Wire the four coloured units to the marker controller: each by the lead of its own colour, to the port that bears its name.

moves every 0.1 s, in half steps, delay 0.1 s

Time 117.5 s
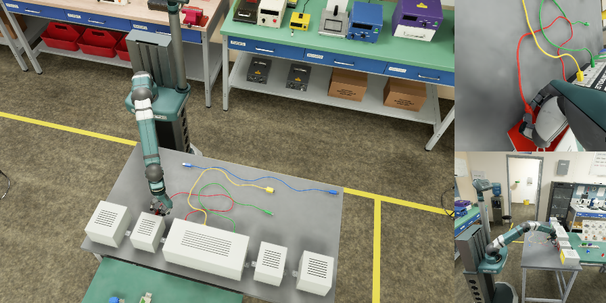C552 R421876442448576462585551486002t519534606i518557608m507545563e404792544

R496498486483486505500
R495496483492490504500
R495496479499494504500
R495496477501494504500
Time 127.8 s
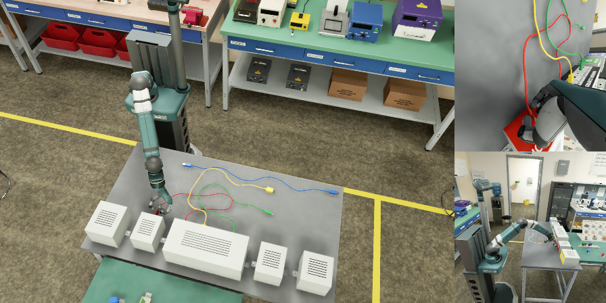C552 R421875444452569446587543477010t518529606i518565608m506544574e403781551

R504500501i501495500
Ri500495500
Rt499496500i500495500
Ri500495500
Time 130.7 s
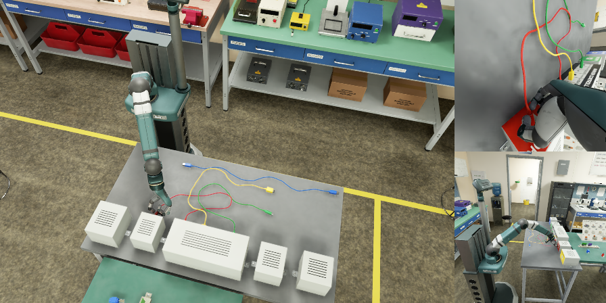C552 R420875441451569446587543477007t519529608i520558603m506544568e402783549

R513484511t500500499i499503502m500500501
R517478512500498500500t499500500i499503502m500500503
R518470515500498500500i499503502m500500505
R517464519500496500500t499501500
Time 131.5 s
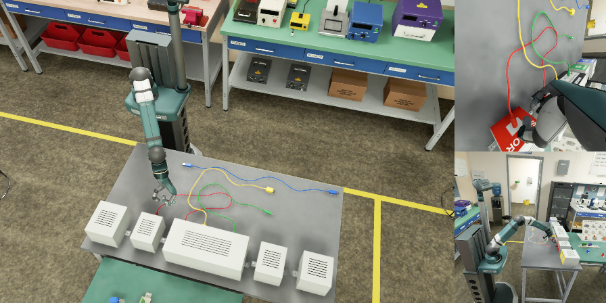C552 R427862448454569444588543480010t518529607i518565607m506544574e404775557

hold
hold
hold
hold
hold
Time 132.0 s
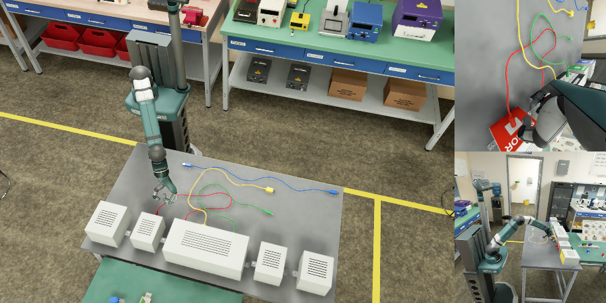C552 R427861448454569444588543481010t518529607i518565607m506544574e404774558

R500502500
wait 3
Rt500499501i500501503
Rt500493508i498509511
Rt500479517i497524517
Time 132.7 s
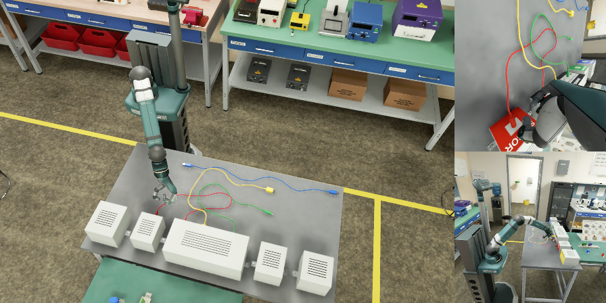C552 R427862448454569444588543481012t518528608i517566610m506544574e404774557

Rt501467515i498532512
Rt498468507i500525504
Rt497481500i501516499
Rt497491498
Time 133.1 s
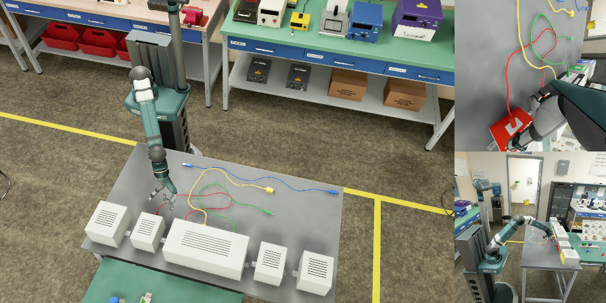C552 R427862448454569444588543481065t517493624i515601625m506544574e404774557

Rt499497499
hold
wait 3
R477490517502512494500t500516502i500482502
R452482534503526486500
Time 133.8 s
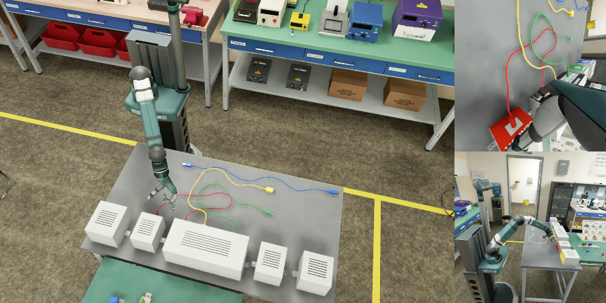C552 R427862448454569444588543481072t515488623i515606624m506544574e404774557

R441476541500532483500t500513500i500486500
R443478541500530483500t500508499i500490499
R444480540502530484500t500510500i500488500
R442480539502532484500t500513500i500487500
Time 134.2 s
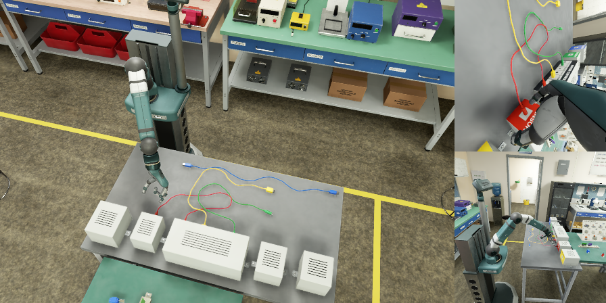C552 R416858457452575454587533463044t516505624i515585625m506544574e398766565

R439480540502532484500t500512500i500488500
R441480541502532484500t500509500i500495500
R442480539500532483500t500509500i500496500
R442484537499530485500t500503499i500494499
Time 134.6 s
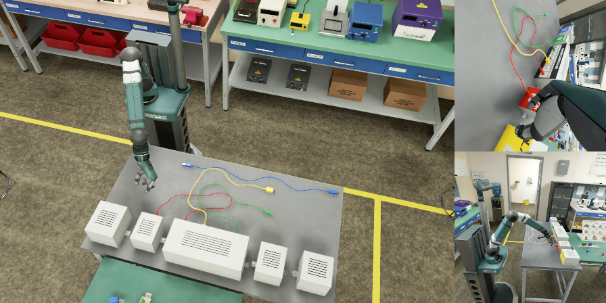C552 R404854466452581466579523443023t515519625i515571625m506544574e393759574

R442486537499530485500t502521494i503475493m500500498
R442488537499532485500t500508499i500494499m500499500
R442490537499530485500t502523493i503482494m500500498
R442492537499530485500t499491503i498513504m500500501
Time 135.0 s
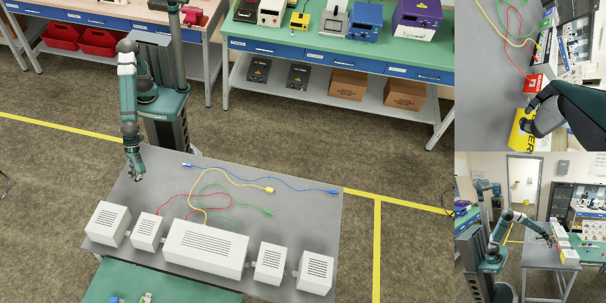C552 R392851475456586476566513426000t516534622i517555622m506544573e389755582

R445494536499530485500
R445498536497530484500
R445498536496530486500
R445498536496530486500
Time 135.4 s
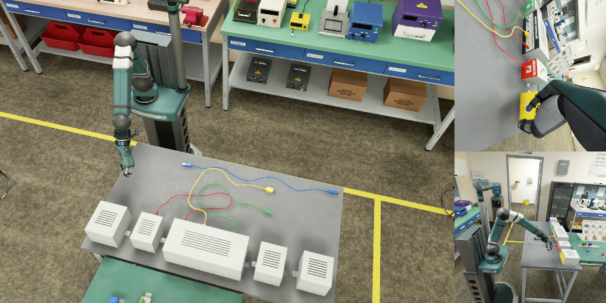C552 R381850483462591484548505412013t515527624i515567626m506544574e386752590

R448498535496530486500
R447500536496530486500
R447500536496530486500
R445500536496532486500
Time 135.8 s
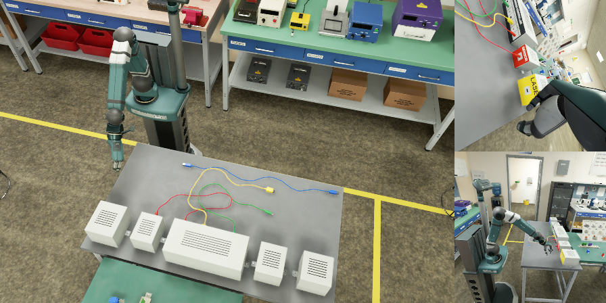C552 R370850491469595489527498404015t515525625i515568626m506544574e384750596

R445498536496532486500
R446500538495532485500
R446500538494532487500
R444498538494532487500
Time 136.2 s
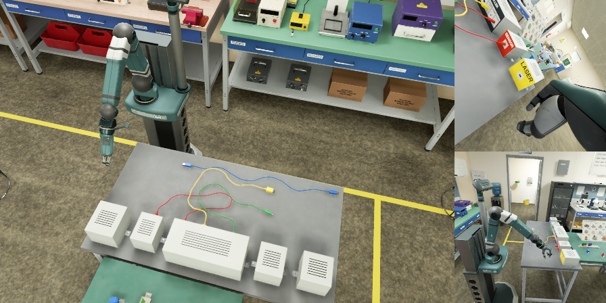C552 R360850499478597492503492400015t515525625i515568626m506544574e383749602

R444498538494532487500
R446500538492532487500
R446500538492532487500
R446500538492532487500
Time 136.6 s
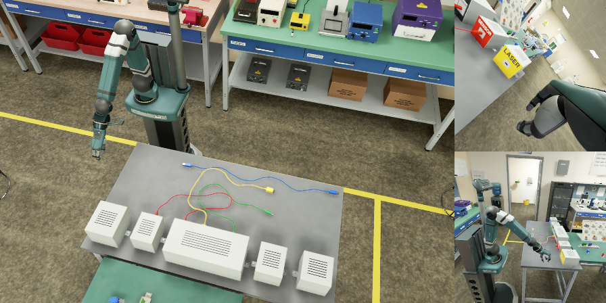C552 R349849507487599491478488403015t515525625i515568626m506544574e383748607

R446500538492532487500
R447502541492534487500
R446500540491534488500
R446500540489532488500
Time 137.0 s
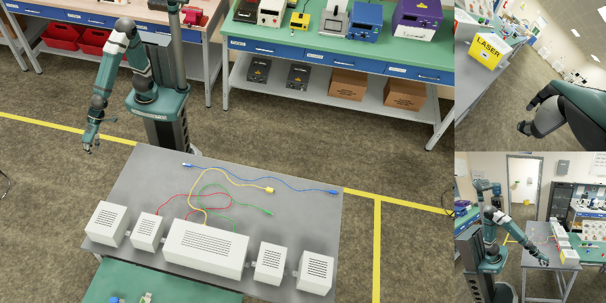C552 R338850515495599487453486413015t515525625i515568626m506544574e383748611

R447500541489534488500
R447502543489534488500
R447500541489532490500
R447500541489532490500
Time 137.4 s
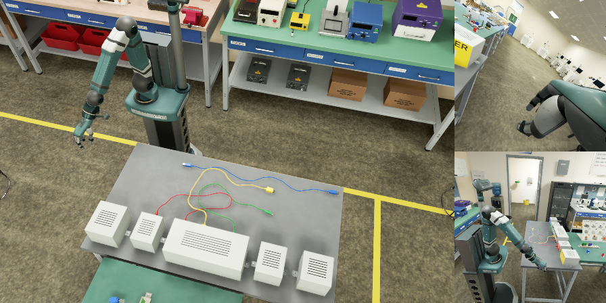C552 R328850523500598479431485429015t515525625i515568626m506544574e384748613

R447500543489532490500
R447500543489532490500
R449502543486532491500
R452502540486530491500
